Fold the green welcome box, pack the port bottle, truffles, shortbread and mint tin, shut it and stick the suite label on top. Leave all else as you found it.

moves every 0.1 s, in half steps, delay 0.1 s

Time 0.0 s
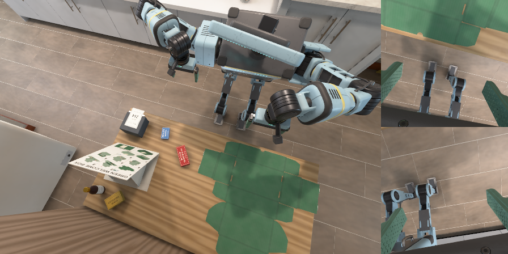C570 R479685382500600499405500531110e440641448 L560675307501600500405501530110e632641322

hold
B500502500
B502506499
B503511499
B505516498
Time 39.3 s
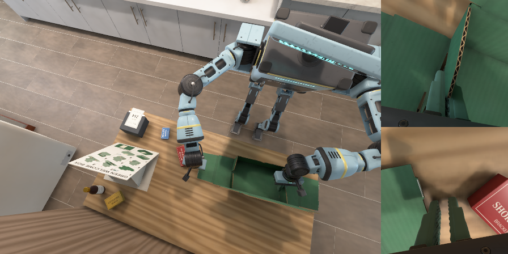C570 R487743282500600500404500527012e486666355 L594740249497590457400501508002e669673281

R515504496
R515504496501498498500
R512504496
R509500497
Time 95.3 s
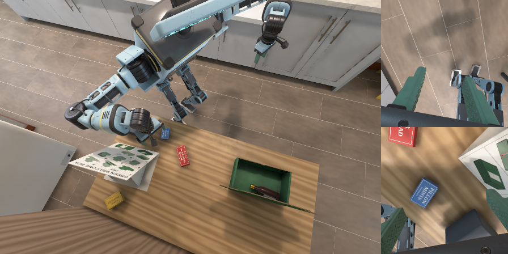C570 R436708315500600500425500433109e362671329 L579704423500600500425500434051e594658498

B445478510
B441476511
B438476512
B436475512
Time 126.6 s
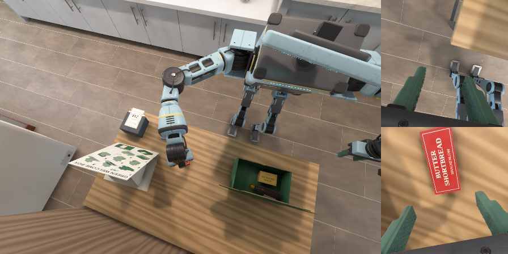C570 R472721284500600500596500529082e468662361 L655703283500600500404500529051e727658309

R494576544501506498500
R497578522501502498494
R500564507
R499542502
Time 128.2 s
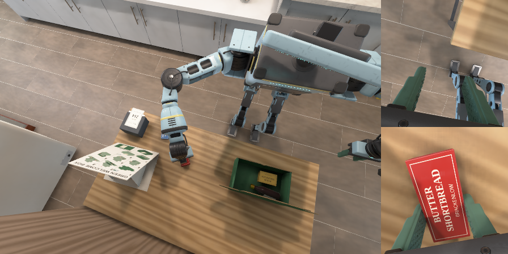C570 R471742292500600500597500526049e465669367 L655703283500600500404500529051e727658309

hold
hold
R500450500
R501406498500494500500
R512408496500466500500
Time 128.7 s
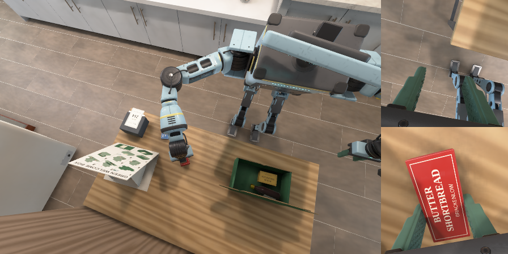C570 R471738292500600500597500526049e465668368 L655703283500600500404500529051e727658309

R529438493501436498500
R549454487501422498500e508480481
R567454482500420500500e515474474
R587456478500422500500
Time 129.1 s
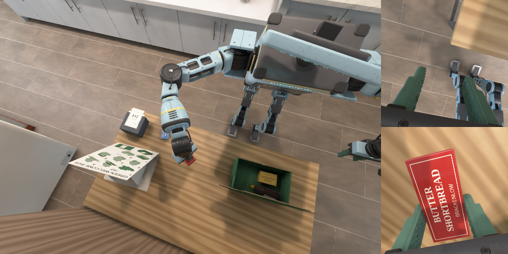C570 R477722291500600500578500562049e466662367 L655703283500600500404500529051e727658309

R600460476502424501500
R605464472500426500500
R608470471500428500500
R611474471501430498500e543480442
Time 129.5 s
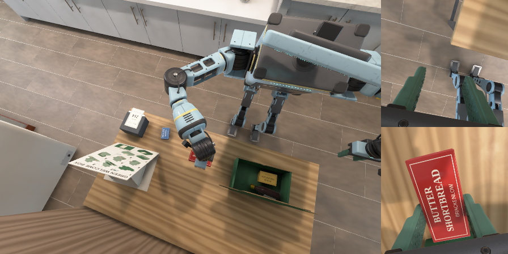C570 R498713285500600500531500595049e471658357 L655703283500600500404500529051e727658309

R613478472501430498500
R613480472500430500500
R613486472500428500500
R605494472500424500500
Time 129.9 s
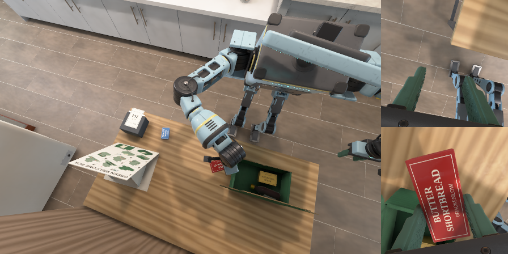C570 R522708278500600500477500597049e482655343 L655703283500600500404500529051e727658309

R600500473498422499500
R587510478498422499500e555502457
R572518483500422500500
R547530488500426500500
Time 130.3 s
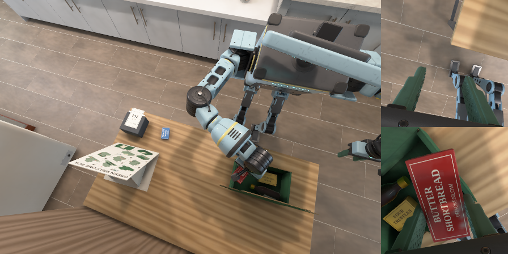C570 R544709272500600500427500568049e495655332 L655703283500600500404500529051e727658309

R526540493501436498500
R511530498501462498500
hold
R500500500497498501500
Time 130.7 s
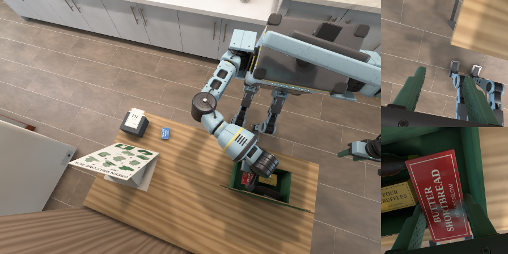C570 R551715270500600501404500529049e500660327 L655703283500600500404500529051e727658309

hold
R500500500500500500500
R498504499
R498526492
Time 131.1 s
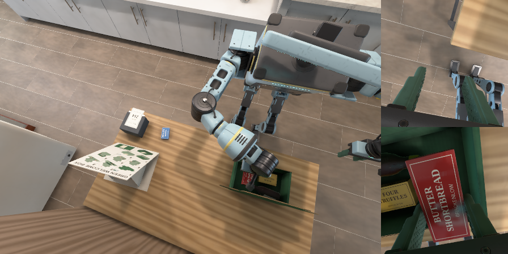C570 R551716270500600500404500529049e500660328 L655703283500600500404500529051e727658309

R496550485
R494564484
R496566488
R497566493
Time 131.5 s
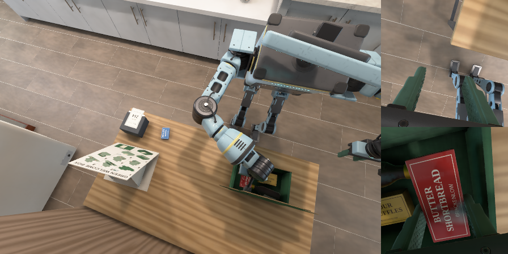C570 R550727267500600500404500529049e501665326 L655703283500600500404500529051e727658309

R499562497
R501546498
R500526500
R500516500
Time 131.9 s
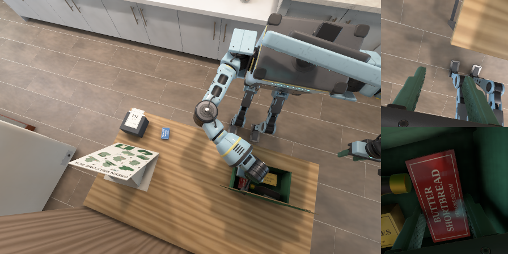C570 R550738267500600500404500529049e502672325 L655703283500600500404500529051e727658309

R499516502500500500510
R500510500
hold
hold
